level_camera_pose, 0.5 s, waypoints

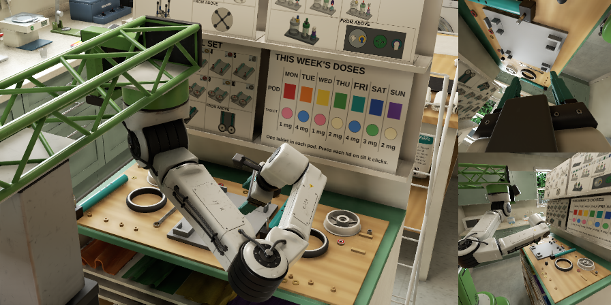R 52 867 1366, -39 76 52, -20 47 -86, 62. Base. Camera 1059, 0 47 88, 100 -1 0
R513717592461576552480547414062 B500500500

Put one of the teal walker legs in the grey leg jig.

R524726602464585538425498434041
